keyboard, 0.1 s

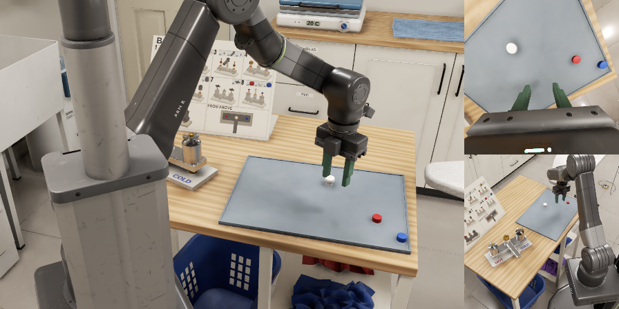R 245 631 967, -1 100 0, 70 1 -71, 45. Base. Camera 737, 0 51 86, 100 0 0

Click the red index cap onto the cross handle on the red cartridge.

> d20 f7 s9 q2
